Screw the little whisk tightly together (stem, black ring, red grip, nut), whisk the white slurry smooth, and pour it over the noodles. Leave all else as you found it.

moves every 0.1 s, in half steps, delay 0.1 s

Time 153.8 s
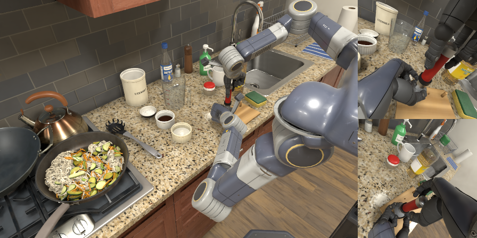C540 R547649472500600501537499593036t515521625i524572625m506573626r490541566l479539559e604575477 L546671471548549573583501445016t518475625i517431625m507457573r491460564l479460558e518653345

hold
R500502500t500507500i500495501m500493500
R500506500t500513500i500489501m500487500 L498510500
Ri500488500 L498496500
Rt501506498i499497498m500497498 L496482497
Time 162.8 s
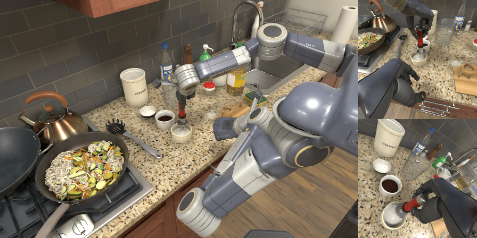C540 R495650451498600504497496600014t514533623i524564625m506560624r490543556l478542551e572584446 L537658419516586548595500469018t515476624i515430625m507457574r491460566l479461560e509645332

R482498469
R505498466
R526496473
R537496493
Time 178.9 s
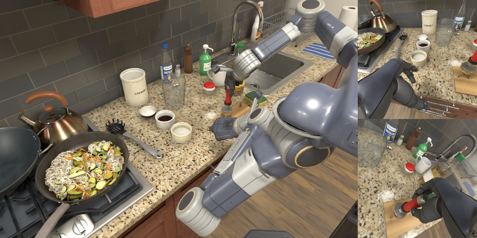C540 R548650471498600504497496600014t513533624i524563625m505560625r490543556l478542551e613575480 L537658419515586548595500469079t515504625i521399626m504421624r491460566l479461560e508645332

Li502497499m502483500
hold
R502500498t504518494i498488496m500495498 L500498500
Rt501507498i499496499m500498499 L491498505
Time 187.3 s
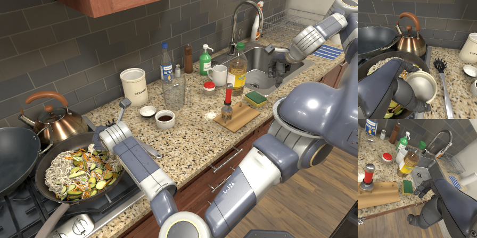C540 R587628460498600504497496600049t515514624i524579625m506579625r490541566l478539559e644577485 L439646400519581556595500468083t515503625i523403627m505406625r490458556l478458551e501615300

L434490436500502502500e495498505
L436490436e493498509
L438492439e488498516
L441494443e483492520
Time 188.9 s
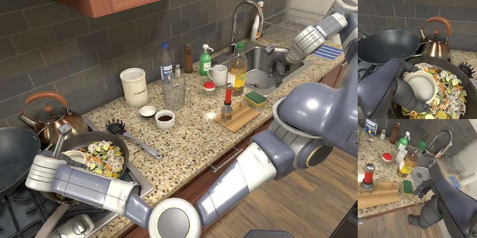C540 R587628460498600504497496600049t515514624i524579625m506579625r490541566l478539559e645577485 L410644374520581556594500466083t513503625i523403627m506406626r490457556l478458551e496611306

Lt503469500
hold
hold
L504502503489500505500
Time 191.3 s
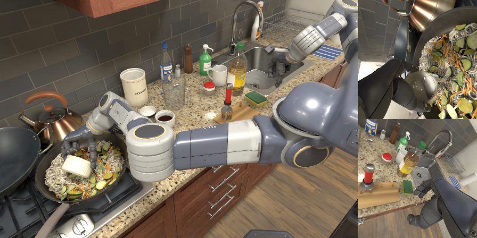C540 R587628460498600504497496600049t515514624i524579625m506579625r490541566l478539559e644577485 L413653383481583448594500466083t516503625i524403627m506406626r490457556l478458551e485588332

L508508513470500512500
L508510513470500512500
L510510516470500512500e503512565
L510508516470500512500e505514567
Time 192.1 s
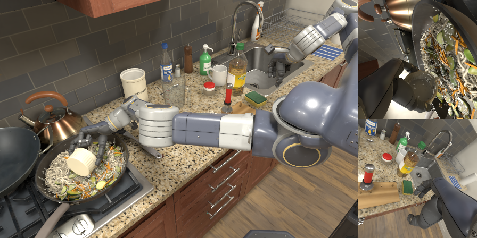C540 R588628460498600504497496600049t515514624i524579625m506579625r490541566l478539559e644577485 L415656388470547417594500466083t516503625i524403627m506406626r490457556l478458551e486594357

L507502509474500510500
L507502507479502507500
L507500505485502506500
L504498503491500505500
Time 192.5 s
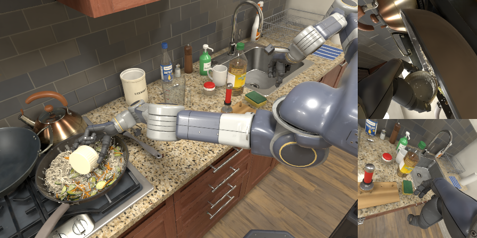C540 R588628460498600504497496600049t515514624i524579625m506579625r490541566l478539559e644577485 L416656391467530410594500465083t516503625i524403627m507406626r490457556l478458551e489599366

hold
L502498498498500500500e502516502
L504498501
L504498499498500502500
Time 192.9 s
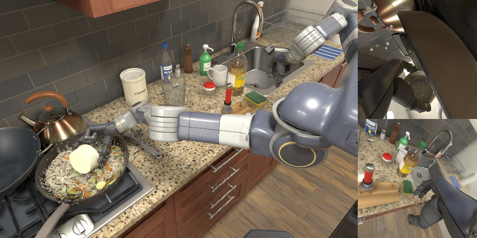C540 R588628460498600504497496600049t515514624i524579625m506579625r490541566l478539559e644577485 L416656391467527409594500466083t516503625i524403627m507406626r490457556l478458551e490602368

hold
hold
Lt498469500
hold
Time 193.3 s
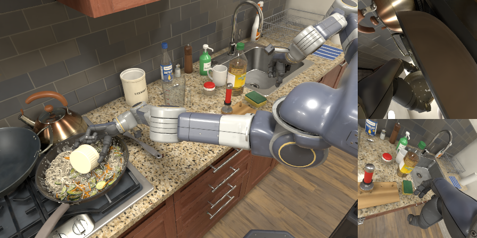C540 R588628460498600504497496600049t515514624i524579625m506579625r490541566l478539559e644577485 L416656391467526409594500465083t516503625i524403627m507406626r490457556l478458551e490602368

hold
L501494494508500497500
L498488488521500491500
L495480479538500485500
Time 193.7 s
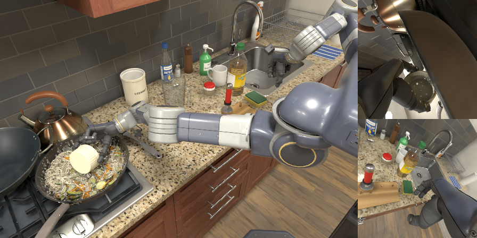C540 R588628460498600504497496600049t515514624i524579625m506579625r490541566l478539559e644577485 L416656391467530411594500465083t515503625i524403627m507406626r490457556l478458551e489601367

L494474473551500481500
L492472469559500480500
L491472466562498478500
L490474468562500476500e499482393
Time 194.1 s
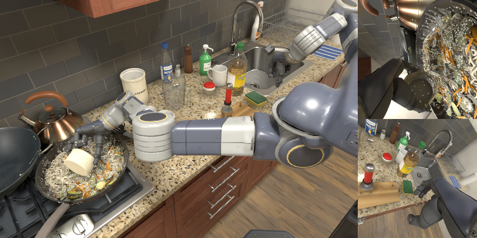C540 R588628460498600504497496600049t515514624i524579625m506579625r490541566l478539559e645577485 L414653386474567431594500465083t515503625i524403627m507406626r490457556l478458551e484593347

L492480471564500477500e508494398
L492484471564500477500e515508405
L492490471562500476500t501469500i498507501m500516498
L494490473562500478500
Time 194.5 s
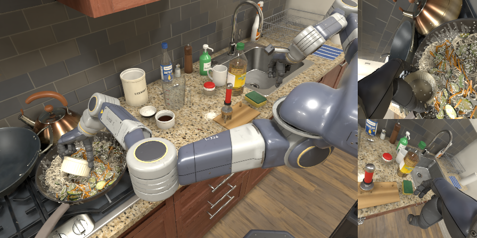C540 R587628460498600504497496600049t515514624i524579625m506579625r490541566l478539559e645577485 L412650381489595471594500465083t514503625i524403627m507406626r490457556l478458551e486591323

L493488475564500479500
L495484477564500477500
L497480481562500476500
L503478490562498478500e519548482
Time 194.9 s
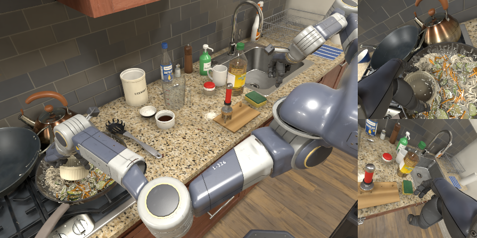C540 R587628460498600504497496600049t515514624i524579625m506579625r490541566l478539559e645577485 L411648377507598519594500465083t514503625i523403627m506406626r490457556l478458551e492602309

L516480502562498478500
L539486524547500484500
L566496550523498491500t502469500
L583500568508498497500e521520479
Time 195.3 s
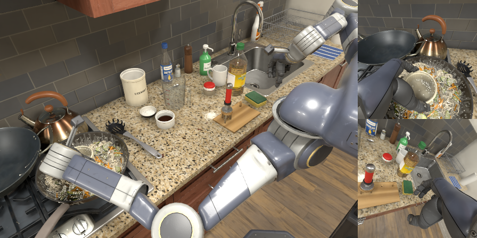C540 R587628460498600504497496600049t515514624i524579625m506579625r490541566l478539559e645577485 L416644381519582554594501467083t514503625i523403627m506406626r490457556l478458551e498614305

L587502571502498498500e515508482
L585504569500498500500e510504489
L583506568500498500500e505502495
L583508568500498500500e499504504
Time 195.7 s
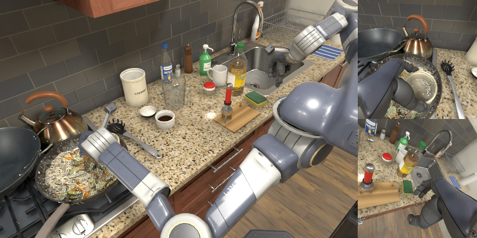C540 R588628460498600504497496600049t515514624i524579625m506579625r490541566l478539559e645577485 L434645397518581556595501468083t514503625i523403627m506406626r490457556l478458551e502617301

L585510567500498498500e496510512
L585510567500498498500e493514519
L583512566500498500500e490518527
L583518566500496500500e491526535
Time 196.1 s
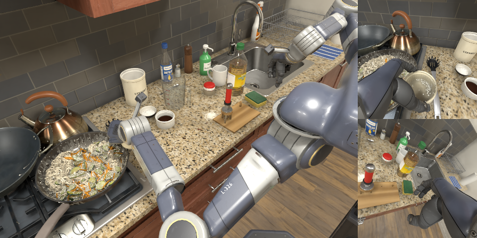C540 R587628460498600504497496600049t515514624i524579625m506579625r490541566l478539559e644577485 L453648412517581556595500470083t514503625i523403627m506406626r490457556l478458551e501619303

L582524564e494536544
L580530564500496500500t503469500e497542550
L578534564500496500500e500544557
L578534564500496500500e503546561
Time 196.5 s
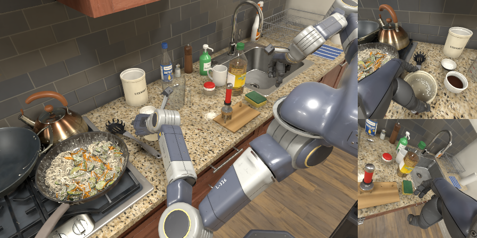C540 R588628460498600504497496600049t515514624i524579625m506579625r490541566l478539559e644577485 L470655427516581557596500473083t515503625i523403627m506406626r490457556l478458551e500626312

L578534564500494500500e505544565
L576536561e507540568
L574536561500496500500e511536568
L562542549e516534557
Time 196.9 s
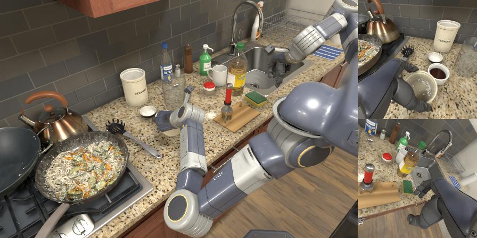C540 R588628460498600504497496600049t515514624i524579625m506579625r490541566l478539559e644577485 L487663441514581557597500476083t516503625i523403627m506406626r490457556l478458551e502636326

L544554532502498500500e521532535
L524558516e522526517
L510552503e520520505
L502540498500500500500e514512500
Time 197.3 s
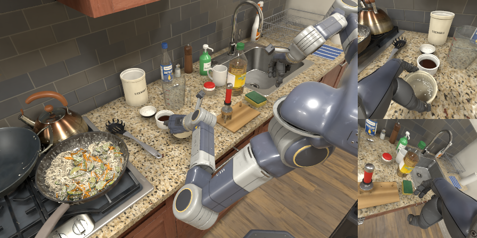C540 R588628460498600504497496600049t515514624i524579625m506579625r490541566l478539559e644577485 L495675448513581558597500478083t516503625i523403627m506406626r490457556l478458551e506643334

L500528498
L500514498t500469500
hold
L501500496
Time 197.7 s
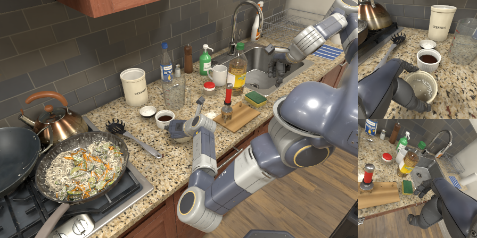C540 R588628460498600504497496600049t515514624i524579625m506579625r490541566l478539559e644577485 L495680448513580558597500478083t516503625i523403627m506406626r490457556l478458551e509646334

hold
hold
hold
hold
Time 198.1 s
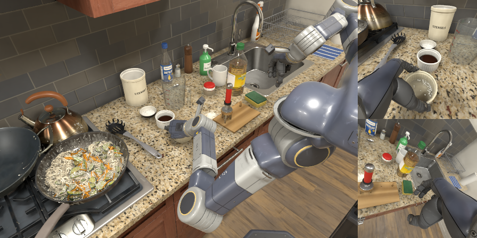C540 R588628460498600504497496600049t515514624i524579625m506579625r490541566l478539559e644577485 L495680448513581558597501478083t515503625i523403627m506406626r490457556l478458551e509646334

hold
Lt500477501i499505501m501512499
Lt500492501i500502500m500504500
Lt500501500i500499500m500499500
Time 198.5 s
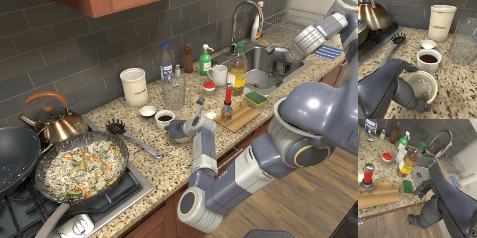C540 R588628460498600504497496600049t515514624i524579625m506579625r490541566l478539559e644577485 L495680448513581558597501478083t515503625i524403627m506406626r490457556l478458551e509646334

Lt500502500i500498499m500498500
Lt500502500m500496500
Lt500502500m500496500
Lt500505499i500494498m500490500r500502504l501502504
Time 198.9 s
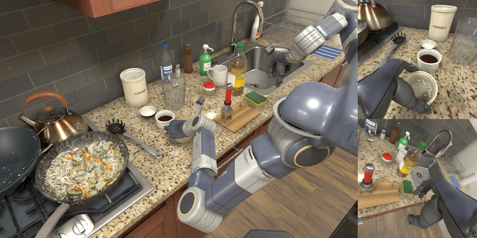C540 R588628460498600504497496600049t515514624i524579625m506579625r490541566l478539559e644577485 L495681448513581558597500478089t515508624i524404627m506403626r490457556l478458551e509646334

Lt500505499i500490497r500501504l500501503
Li500488496r500502507l501502506
Lt500501500i500492498l500500503
Li500497499r500500504l500500503
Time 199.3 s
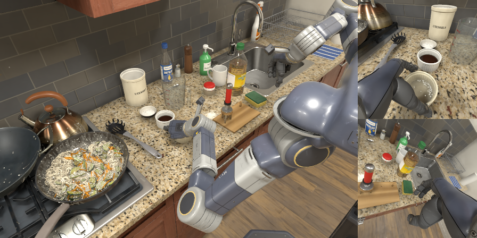C540 R588628460498600504497496600049t515514624i524579625m506579625r490541566l478539559e644577485 L495681448513581558597500478096t515513623i524397625m506394626r490460562l478460556e509646334

Lr500500502l500500502
Lr500500502
Lr500500502
Ll501500501
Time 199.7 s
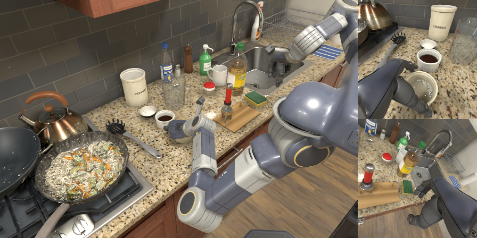C540 R588628460498600504497496600049t515514624i524579625m506579625r490541566l478539559e644577485 L495681448513581558597500478096t515513623i524394624m506394626r490460565l478460558e509646334

hold
L500496498
L500484498l500501501
L502470498
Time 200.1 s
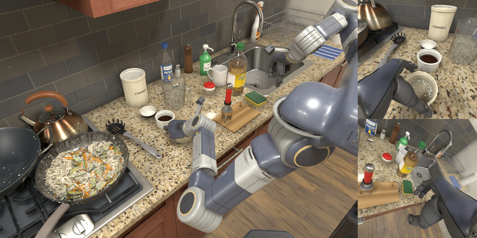C540 R588628460498600504497496600049t515514624i524579625m506579625r490541566l478539559e644577485 L495680448513581558597500478096t515513623i524395624m506394626r490459566l479460559e509645334

L503454494
L504440484e480480497
L508450455e491484466
L513468423e512496433
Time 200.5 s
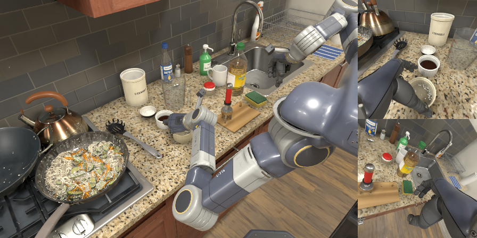C540 R588628460498600504497496600049t515514624i524579625m506579625r490541566l478539559e644577485 L495669445513581558597501478096t515513623i524395624m506394626r490460566l478461560e506643333

L515480407e526500415
L517486406500500500500e533494410
L517490409e533486412
L514490415e532478416
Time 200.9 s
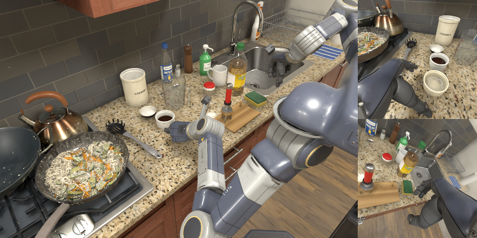C540 R588628460498600504497496600049t515514624i524579625m506579625r490541566l478539559e645577485 L498665426512580558598501478096t515513623i524395624m506394626r490460566l478461560e511642316

L514492427e531472426
L513494439e527470435
L509494449
L508496461
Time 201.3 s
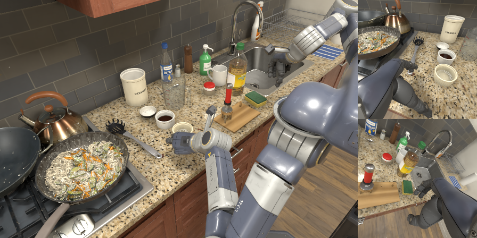C540 R588628460498600504497496600049t515514624i524579625m506579625r490541566l478539559e645577485 L501664411512581558598501478096t515513623i524395624m506394626r490460566l478461560e518637298

L505498478
hold
hold
L502498500
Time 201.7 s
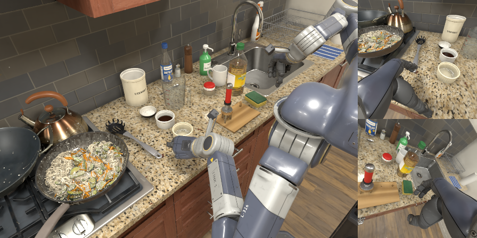C540 R588628460498600504497496600049t515514624i524579625m506579625r490541566l478539559e645577485 L501663407513581558598500478096t515513623i524395624m506394626r490460566l478461560e521634293

hold
hold
hold
hold
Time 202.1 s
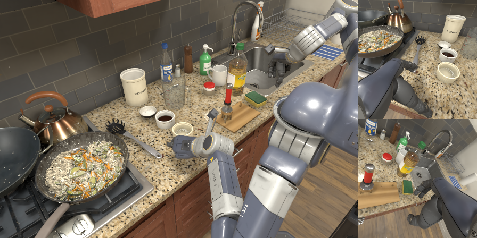C540 R588628460498600504497496600049t515514624i524579625m506579625r490541566l478539559e644577485 L501663407513581558598500478096t515513623i524395624m506394626r490460566l478461560e521633293

hold
hold
hold
hold
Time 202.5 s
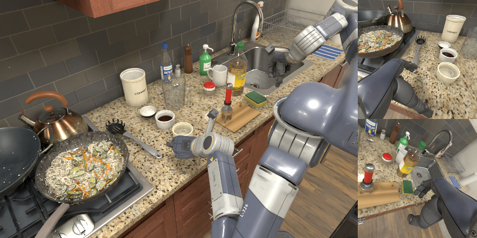C540 R588628460498600504497496600049t515514624i524579625m506579625r490541566l478539559e644577485 L501663407513581558598500478096t515513623i524395624m506394626r490460566l478461560e521633293

hold
hold
hold
hold
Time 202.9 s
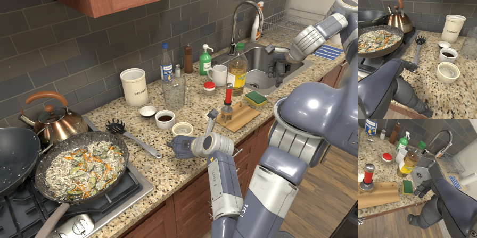C540 R588628460498600504497496600049t515514624i524579625m506579625r490541566l478539559e644577485 L501663407513581558598500478096t515513623i524395624m506394626r490460566l478461560e521633293

hold
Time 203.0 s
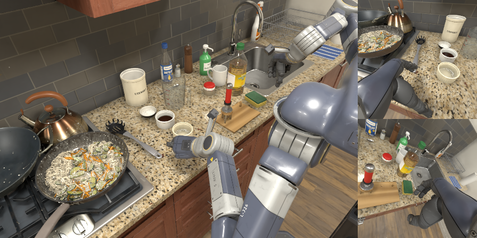C540 R588628460498600504497496600049t515514624i524579625m506579625r490541566l478539559e644577485 L501663407513581558598500478096t515513623i524395624m506394626r490460566l478461560e521633293

hold
hold
hold
hold
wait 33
done
